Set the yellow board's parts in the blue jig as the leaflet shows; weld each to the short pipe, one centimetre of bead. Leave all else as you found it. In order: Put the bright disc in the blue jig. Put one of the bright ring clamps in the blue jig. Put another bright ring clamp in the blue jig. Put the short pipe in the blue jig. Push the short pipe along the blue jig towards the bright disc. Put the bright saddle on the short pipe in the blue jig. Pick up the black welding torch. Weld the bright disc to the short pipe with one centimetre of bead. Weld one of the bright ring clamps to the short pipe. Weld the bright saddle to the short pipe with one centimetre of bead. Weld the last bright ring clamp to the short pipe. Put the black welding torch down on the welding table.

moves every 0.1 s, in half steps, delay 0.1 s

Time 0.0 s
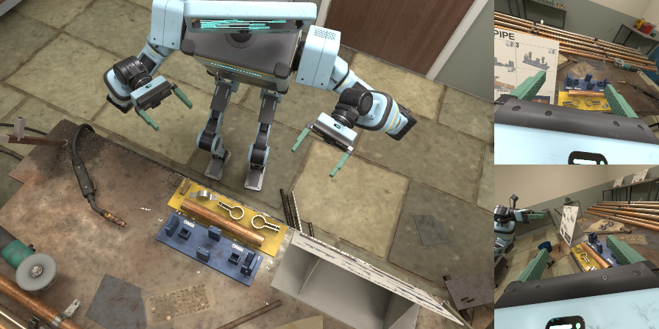C558 R466722423569507428428503431110e405785494 L560715385444529423419497558110e645749451

hold
R500496500 L500496500
R500486500e492482505 L500484502e498490500
R500472502e489464511 L500472502e496480500
R500462502e491454511 L500462502e496468500
R500454500e490450505 L500454500500500500500e498460498
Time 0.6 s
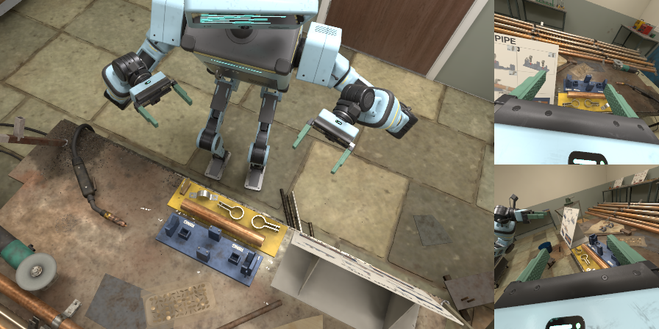C558 R466717424569507428428503431110e404780494 L560710386443528423419497558110e645746451

R500446500498500500500e488444497 L500446500e498452494
R500454500e492452501 L500452500e498458498
R500460500e496456506 L500462500e498464502
R500458500e496454502 L500458500e498464500
R500460500e496456502 L500460500498500500500e498464500
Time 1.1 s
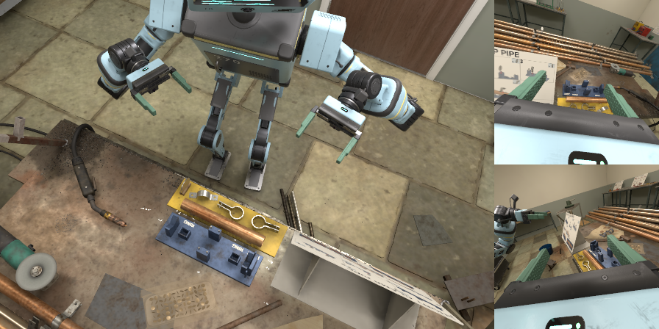C558 R466704424569507428428502431110e401767495 L560697386443528423419497558110e644735450

R500464500e498460504 L500464500e498468502
R500464500e498460504 L500464500e496466500
R500462500e498458504 L500460500e496464498
R500462500e498458506 L500462500e496464500
R500462500e498456506 L500462500e496464500
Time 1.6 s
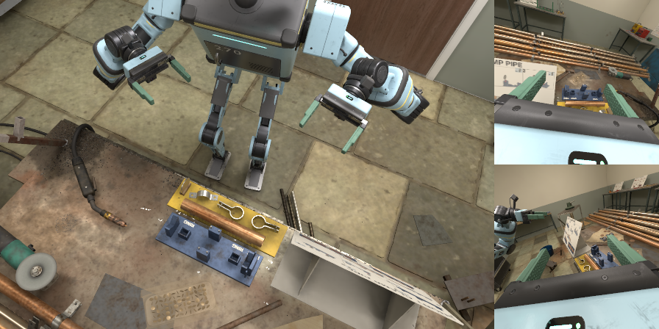C558 R466693424569507428428502431110e400755496 L560686386443528422419498558110e644725450

R500462500e498458506 L500462500e496464500
R500462500e498456506 L500462498e496464500
R500464500e497456510 L500466498e496466502
R500474500e499462518 L500474500502500500500e496472506
R500488500502500500500e501474518 L500488500e496484506
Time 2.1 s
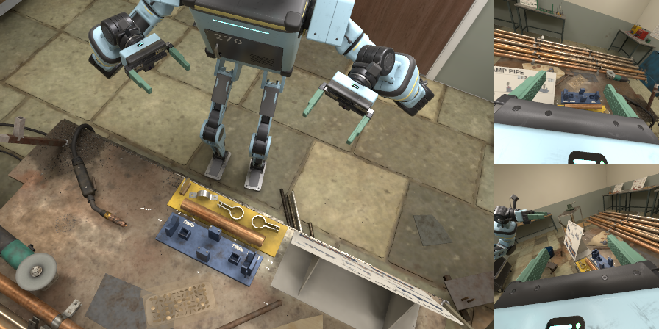C558 R466683424569507428428502431110e400743498 L560676386443528422419498558110e643715450

R498498498e499488510 L500498498
hold
R500500500
hold
hold
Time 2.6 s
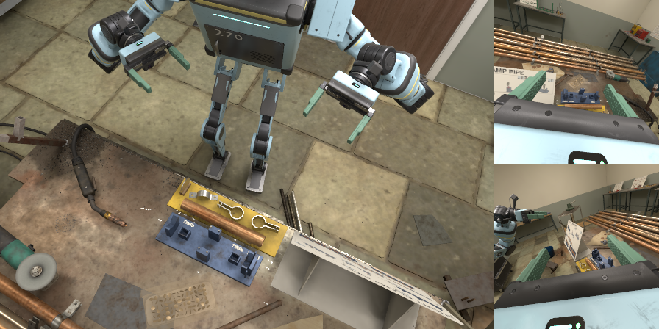C558 R466683423569508428428503431110e400740500 L560676385443528423419497558110e642713451

B502501501
B510506503
L500500498 B523512506
B536519510
B545524512
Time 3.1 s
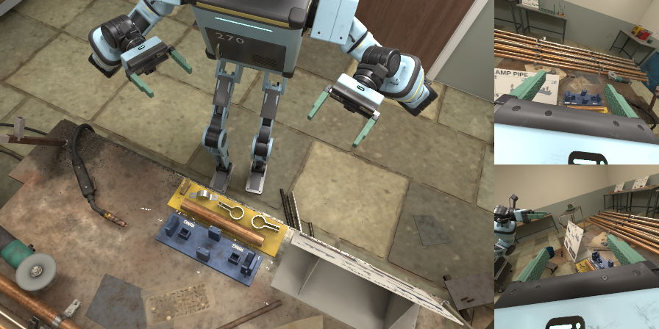C558 R468682417570507429429502430110e401740494 L564675380444528422418498557110e644713447

B549527513
L500500500 B549527514
B544524513
B536519510
B525513507
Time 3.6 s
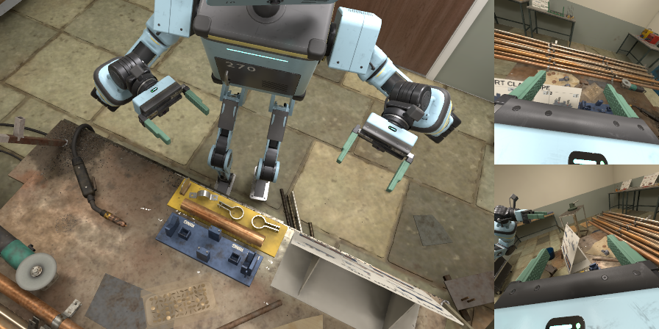C558 R482683384574508433433503426110e410740460 L578676352448528419415497553110e655713425

B512506504
hold
hold
hold
hold
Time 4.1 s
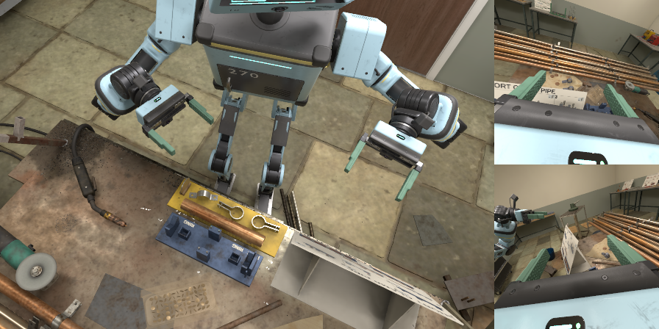C558 R484682380574507434433503425110e412740451 L581675348449528419415497552110e658713419

hold
hold
hold
E496501
E477505
E446513
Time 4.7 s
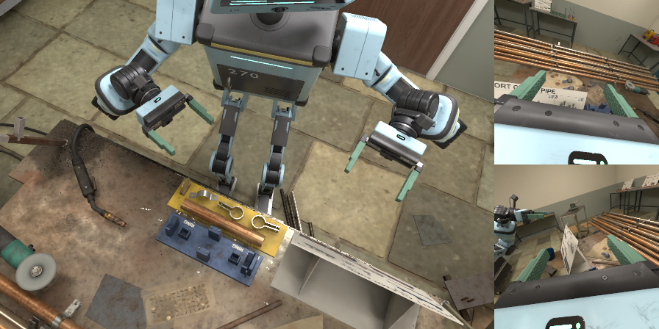C558 R484682379574507434433503426110e412740451 L581676348449528419415497552110e658713419

E412521
E387527
E377529
E383528
E406523
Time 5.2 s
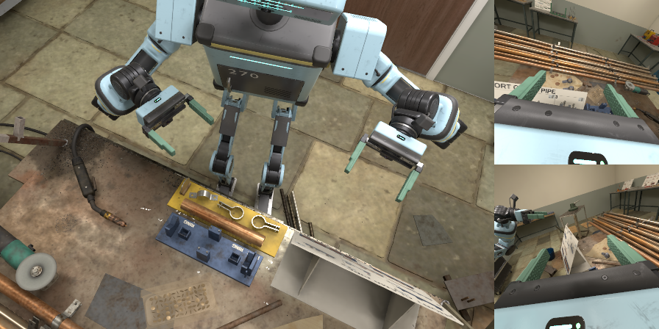C558 R484682379574507434433503426110e412740451 L581676348449528419415497552110e658713419

E441514
hold
hold
hold
hold
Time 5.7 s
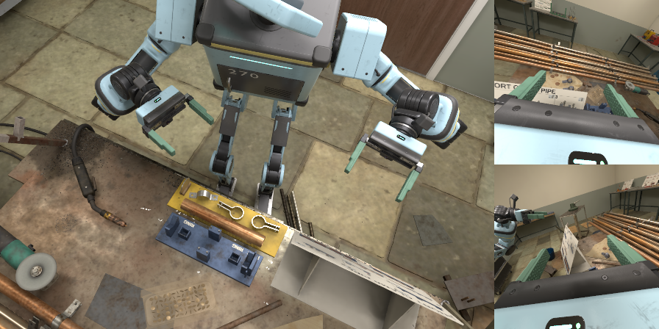C558 R484682379574507434433503426110e412740451 L581676348449528419415497552110e658713419

hold
hold
R496518505502498503497
R494540512504496509489
R487568520509492516500
R483592528513488520492
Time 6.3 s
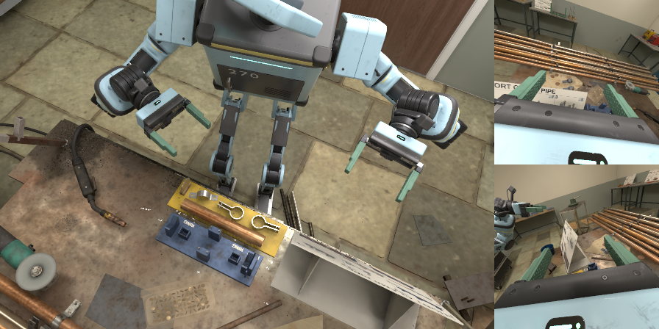C558 R482691381576515437436501423099e410740457 L581676348449528419415497552110e658713419

R481604532514488522500
R480608530514488525492
R478608531515488526500
R480606533515488524492
R480608533515486524500
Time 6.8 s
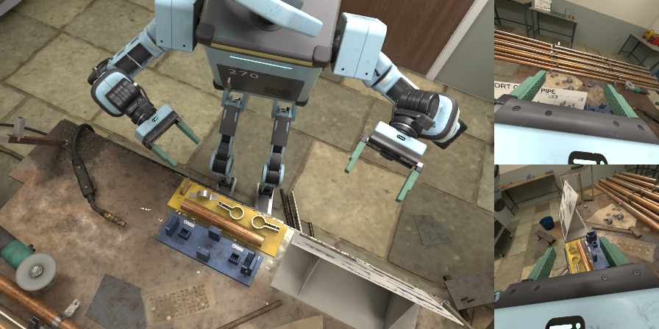C558 R477720390576540449445499416075e404739476 L581676348449528419415497552110e658713419

R480608533515486524492
R478606531515488524500e492494536
R480602530514490525497e497496530
R484594525512492519500
R488584517507494512500
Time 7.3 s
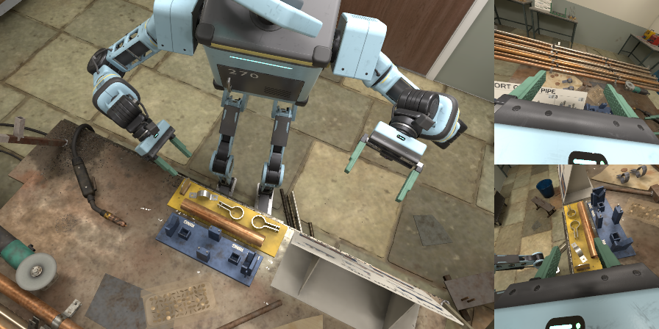C558 R472746398571560463454499411064e402738484 L581676348449528419415497552110e658713419

R493576510506496508500
R496566505504498505500
R498554501
R498538501
R499520498
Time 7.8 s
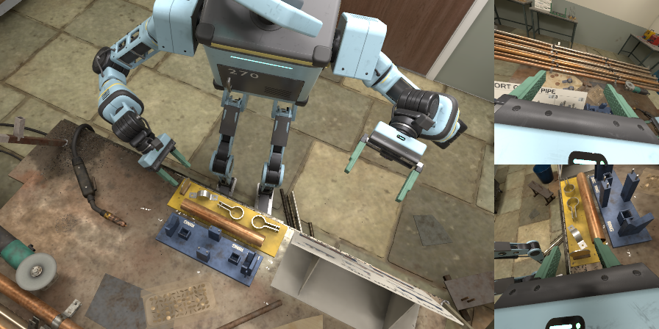C558 R470765400569564467457500410064e405740489 L581676348449528419415497552110e658713419

R500508500
hold
hold
R500500500
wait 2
R506518498
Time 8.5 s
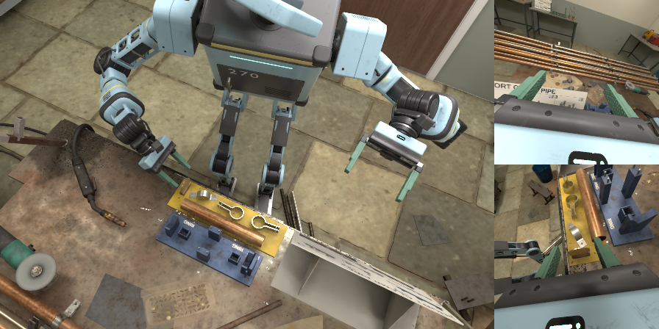C558 R470767400569564467457500410064e405741490 L581676348449528419415497552110e658713419

R512534496
R515542496
R512544496500498500500
R509540498
R503530498
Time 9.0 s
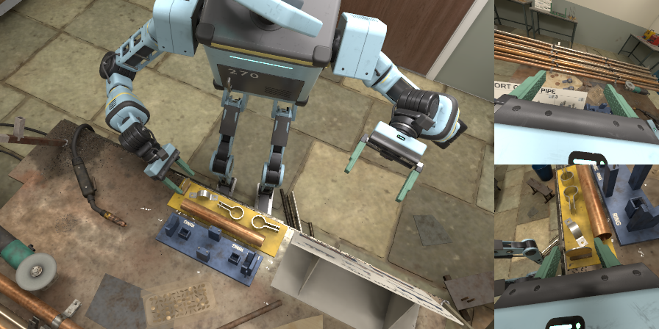C558 R473776399569564468458500409064e409744490 L581676348449528419415497552110e658713419

R500516500
hold
hold
R500500500500500500460
R500500500500500500460
R500500500500500500460
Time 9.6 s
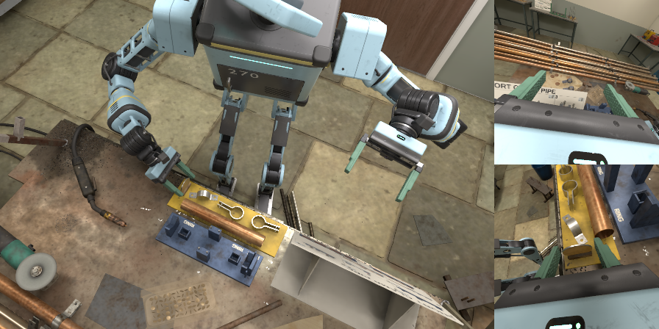C558 R473779399569564468458500409063e410746490 L581676348449528419415497552110e658713419

R500500500500500500490
R500500500500500500490
R500500500500500500490
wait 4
R500482500
R502458499
R502432496
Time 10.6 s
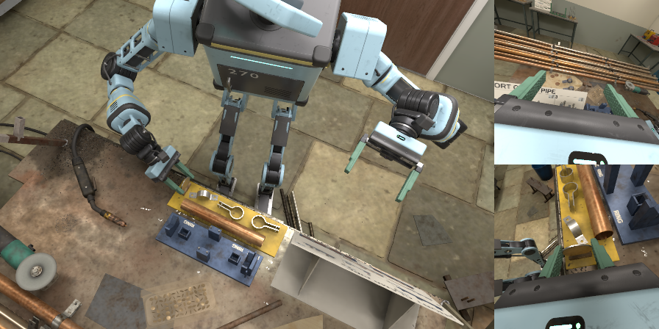C558 R474775399569564467457500410052e409744489 L581676348449528419415497552110e658713419

R505414494
R514418485e493496460
R524432469
R539452453
R551470439
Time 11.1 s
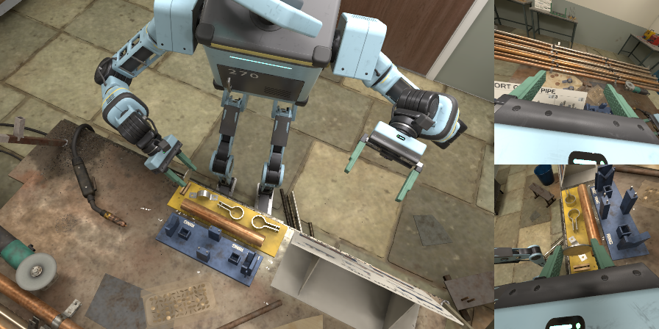C558 R479756392569564468458500409052e409744476 L581676348449528419415497552110e658713419

R560486427
R567494419
R569498418
R570500417
R570500417
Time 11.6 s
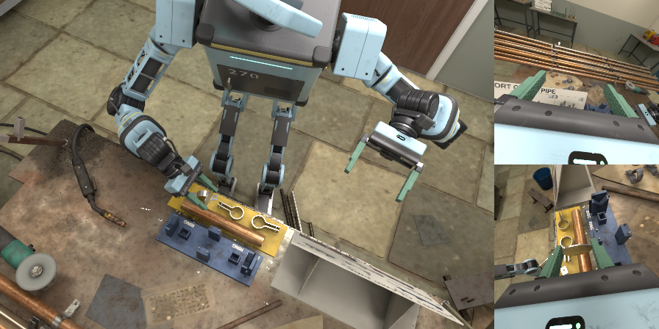C558 R497754371569564468458500409052e424749450 L581676348449528419415497552110e658713419

R569498418
R567498417e573488425
R567500417
R569500418
R567502419
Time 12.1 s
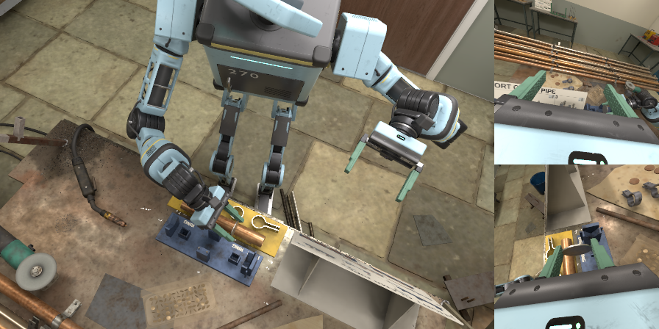C558 R514754350569565468458500409052e440746432 L581676348449528419415497552110e658713419

R558508431500500500500
R543514448
R523522470
R508526487
R500520497
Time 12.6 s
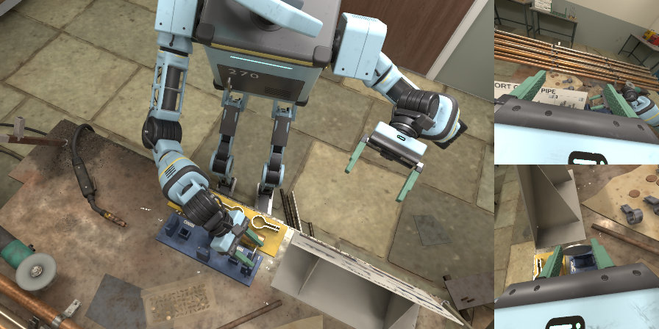C558 R526757335569565468458500409052e454738420 L581676348449528419415497552110e658713419

R500510500
hold
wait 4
R497502500
R494506499501502502500
R493508498
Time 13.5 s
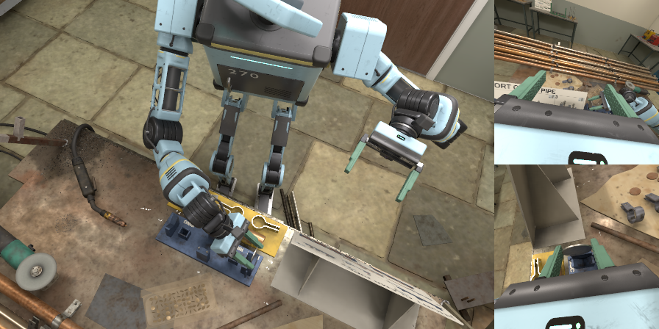C558 R526759335569565468458500409052e455739420 L581676348449528419415497552110e658713419

R496510498
R499510498
R500510500
R500510500
R502512499
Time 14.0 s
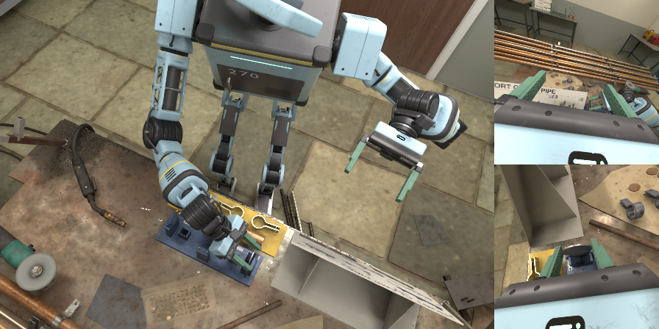C558 R525762335569565468457500410052e455739421 L581676348449528419415497552110e658713419

R502512499
R502512499
R500510500
R500510500
R500510500
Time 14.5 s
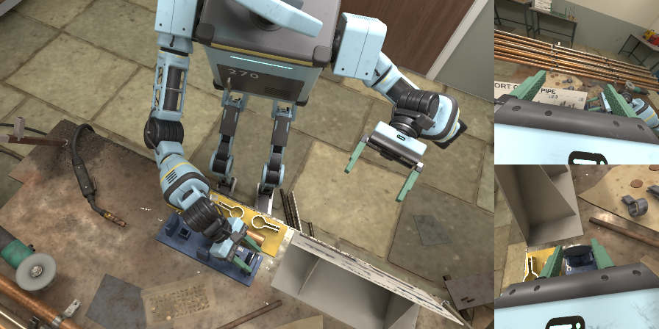C558 R526765335569565468457500410052e456740421 L581676348449528419415497552110e658713419

R500510500
R500512500
R498512501
R500508500
R500502500
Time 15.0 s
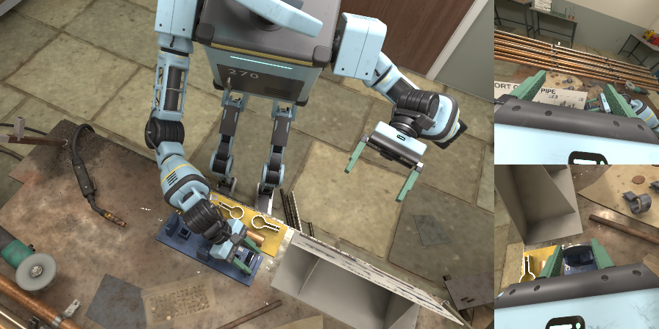C558 R526768335569565468457500410052e456741422 L581676348449528419415497552110e658713419

hold
hold
R500502500500500500510
hold
hold
hold
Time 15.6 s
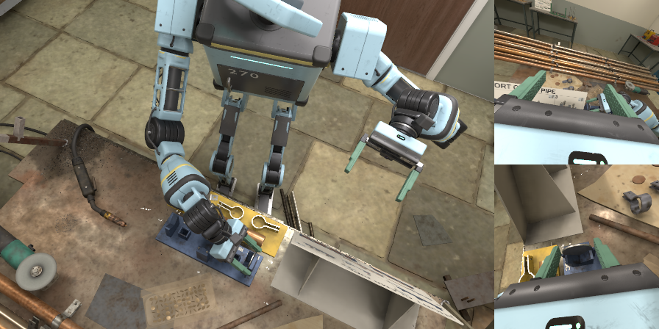C558 R526768335569565467457500410062e456741422 L581676348449528419415497552110e658713419

R498496501
R494482502
R491460504e492498499
R487440510
R488438524500498500488
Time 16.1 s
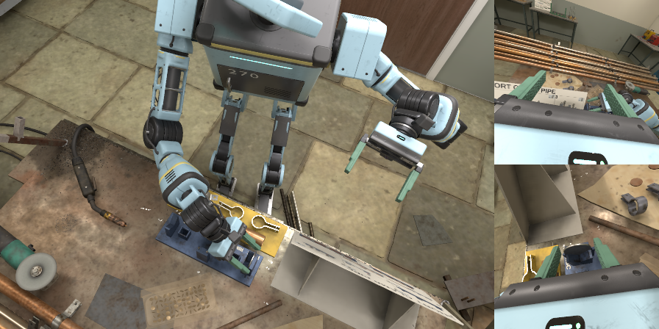C558 R524764335569565467457500410062e455741422 L581676348449528419415497552110e658713419

R499458556500494503500
R513482583501492502481
R519494598501492502500
R523500603501492502489e483536548
R522504599501490502500e489534548
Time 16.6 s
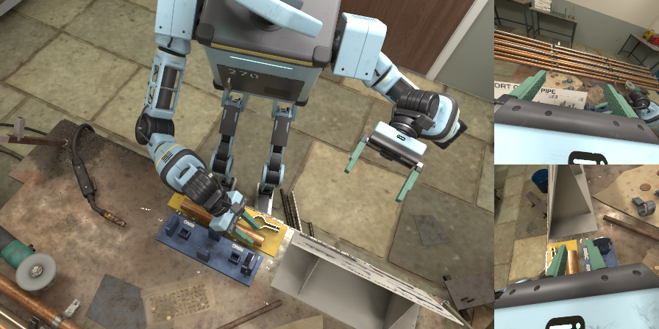C558 R525754352569566471461500408036e447745428 L581676348449528419415497552110e658713419

R519510588500490500494
R516522568
R511536547503496500500
R507546530
R504550519500498500500
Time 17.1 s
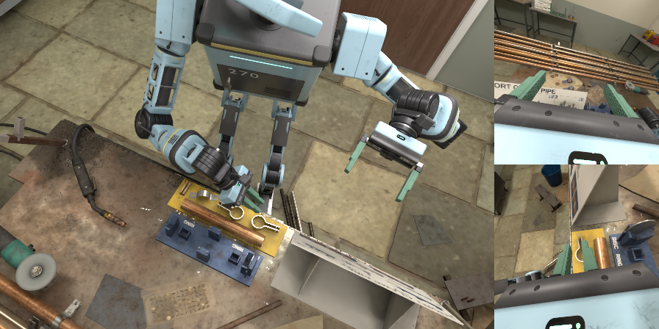C558 R530759374570567475467500406020e444752440 L581676348449528419415497552110e658713419

R502544509
R501534502
R500520500
hold
hold
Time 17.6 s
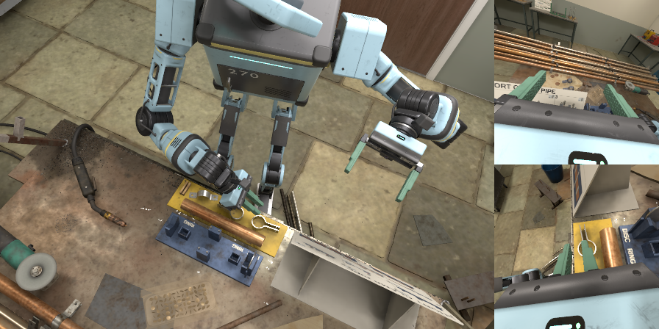C558 R530769376570567476468500405020e444755445 L581676348449528419415497552110e658713419

R500500500
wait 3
R504510499
R510522497
R515532496
R516538495
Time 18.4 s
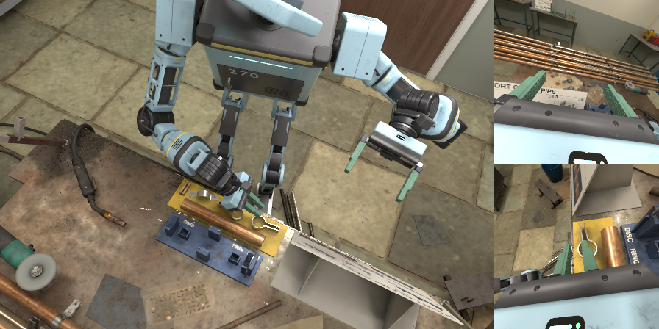C558 R532773376570567476468500405020e445756445 L581676348449528419415497552110e658713419

R512538496
R506530498
R503524500
R502518499
R500510500
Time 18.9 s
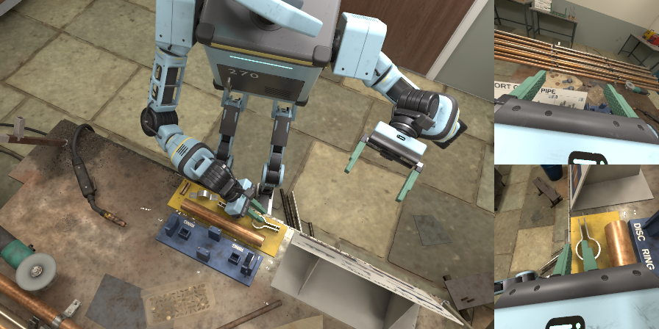C558 R534781375571567476468500405020e447757447 L581676348449528419415497552110e658713419

R500504500
hold
R500500500500498500480
hold
hold
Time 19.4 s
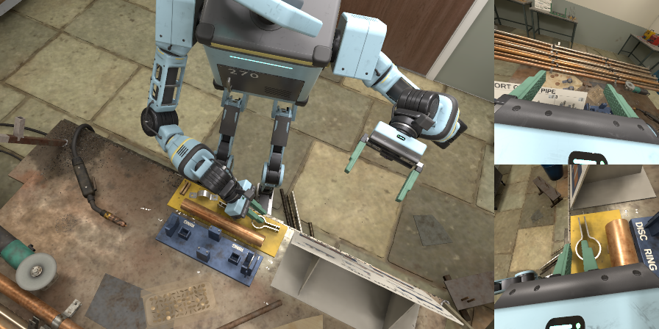C558 R534782375571567477469500405020e447757447 L581676348449528419415497552110e658713419

hold
hold
hold
hold
hold
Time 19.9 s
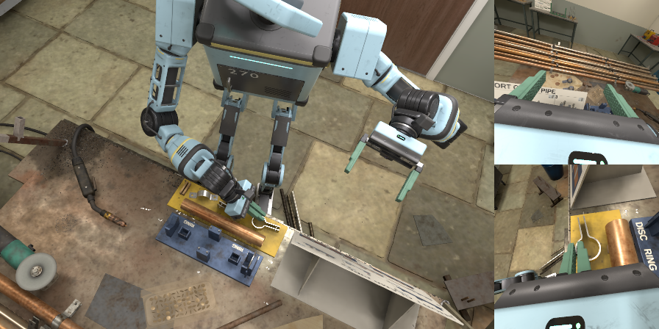C558 R534782375571567477469500405005e447757447 L581676348449528419415497552110e658713419

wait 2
R499482498
R499460498500502500500
R499434498504504499500 L500500500
R496420495510508497500e508490477
R492430486521522492500e516494481
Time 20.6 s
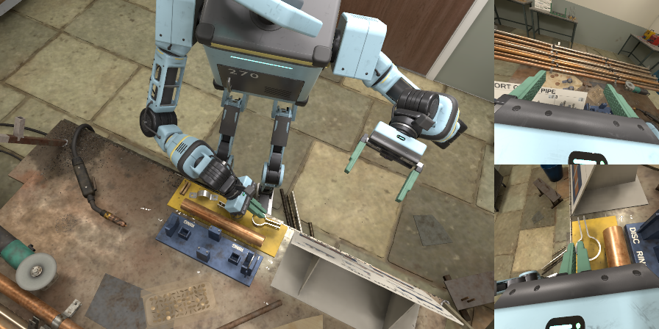C558 R534771375570567477466502406005e447755443 L581676348449528419415497552110e658713419

R488454477536538488500
R483470470548550484500
R476480465557560482500
R475484464563564480500
R475482464563566480500
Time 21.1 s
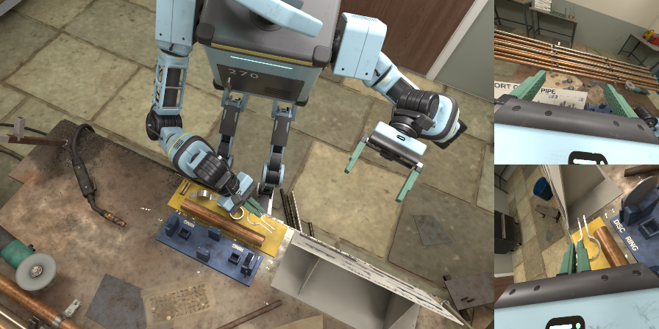C558 R529761367569568475434544439005e455755440 L581676348449528419415497552110e658713419

R475482464561566481500
R475484464562564479500e544496485
R476484461562566479500
R477486462560566480500
R475490464560566480500
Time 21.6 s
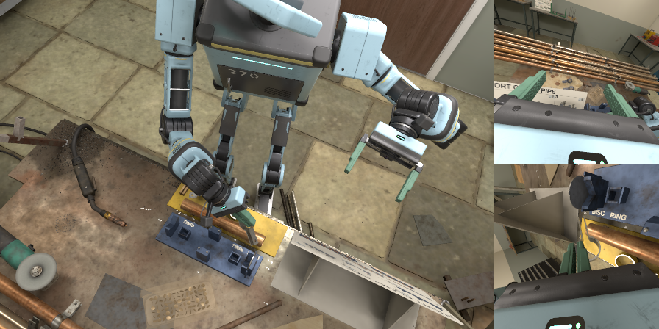C558 R523757358566570474430571513005e464754436 L581676348449528419415497552110e658713419

R475496464559568478500e516486481
R477496462559568478500e504484479
R474496462558570477500e498482477
R475496464556568478500e492480476
R475498464557568479500e496480475
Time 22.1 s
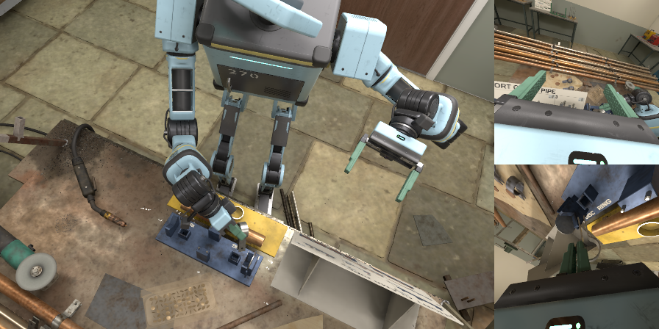C558 R516755347564572472477552582005e467750430 L581676348449528419415497552110e658713419

R476498465554566479500e492478473
R479498468550560480500e495480476
R482506476538544484500e502486486
R489518486526530491500e497492492
R494524492512516496500e484498499
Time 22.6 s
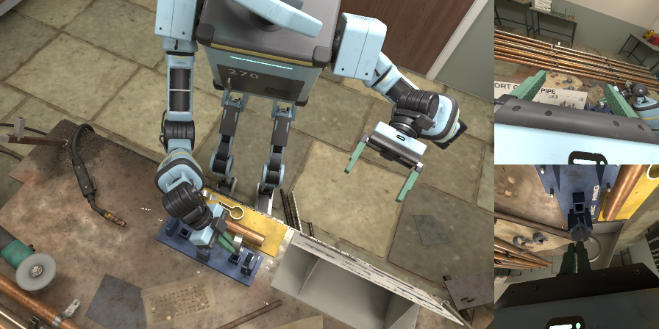C558 R510756338561574472538504593005e466744424 L581676348449528419415497552110e658713419

R498526497504506499500e487504502
R500518500
R500508500
hold
hold
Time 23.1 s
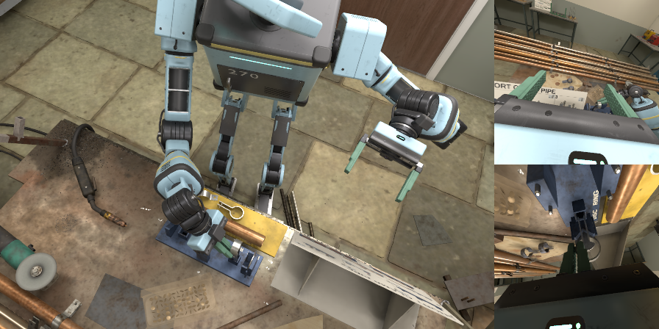C558 R509760337560575472542500591005e464745425 L581676348449528419415497552110e658713419

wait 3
R500502500502502499500
R499506498502504499500
R499510498500504497500
R500512500
R500512500500502500500
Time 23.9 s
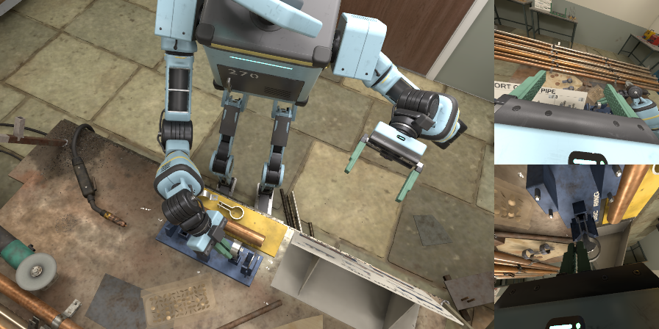C558 R509762337560574471544499590005e465745425 L581676348449528419415497552110e658713419

R500510500
R500510500
R500512500
R500510500
R500510500
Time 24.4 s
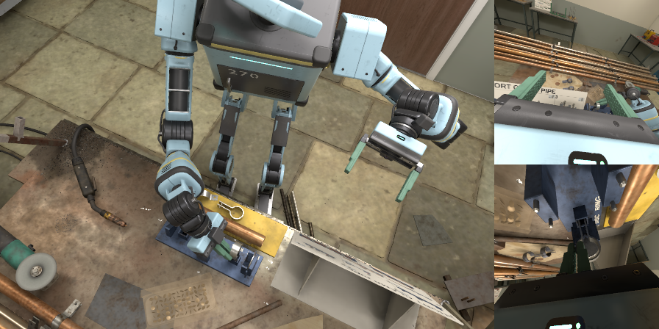C558 R509765337560574470545499589005e465746426 L581676348449528419415497552110e658713419

R500510500
R500512500
R498512501
R498510501
R500510500
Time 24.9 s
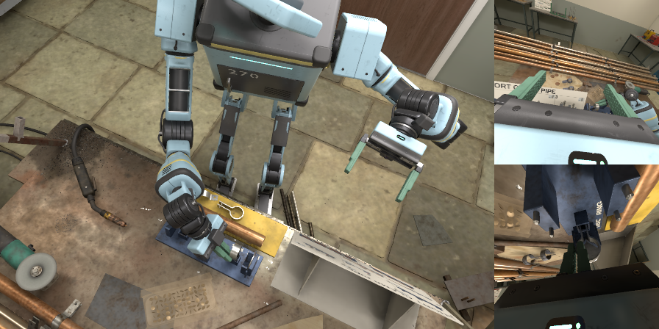C558 R509768337560574470545499589005e465747427 L581676348449528419415497552110e658713419

R500510500
R500506500
R500502500
hold
hold
R500502500500500500510 L489514506500508497496
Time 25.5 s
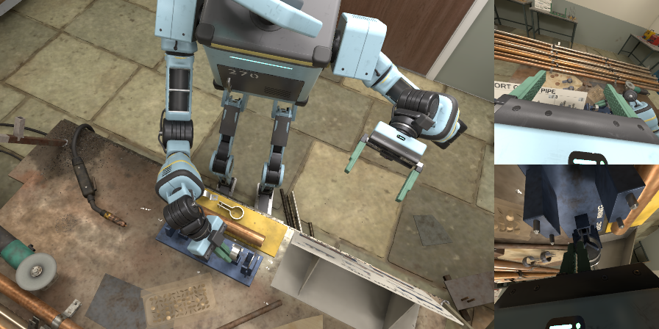C558 R509770337560574470545499589005e465747427 L581676348449528419415497552110e658713419

R498500501 L474530512502516496486
R491490504 L454550519502528493500
R485476506 L440568527502538489489
R485456506 L434576532502542489500
R486440508500498500500 L431580535502544489490
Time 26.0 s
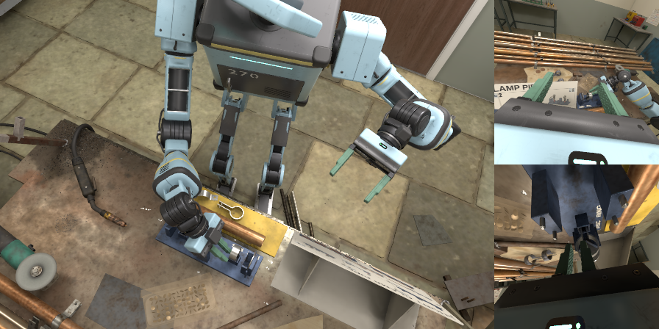C558 R506767338560574470545499589015e463747428 L570689353433534433430502571085e657718421

R482442513492490503500 L431580535502546489500
R476454521482480509500 L431580535503546488490
R464472535465466514500 L432580536503546488500
R452488549453452518500 L435580537503546488489
R443496558447444523500e434526552 L435580537502546489500
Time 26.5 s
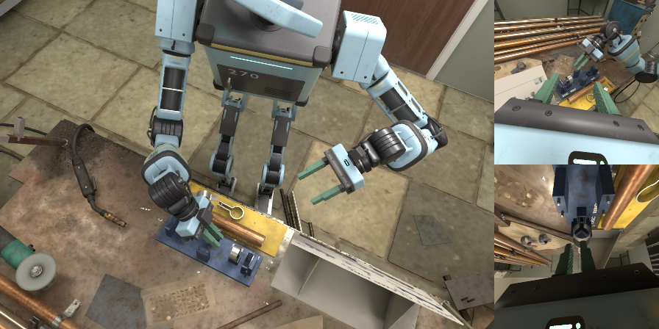C558 R498754347560573467520526595015e452749432 L549713363415544472471506596054e649728418

R440494560444440525500e431520557 L436580535502544489490
R441494562442440523500 L438580534503544488500
R440494563442440523500 L439580536503546488489
R440494563444440525500 L439580536502546486500
R439494561444440525504 L441580535500544487491
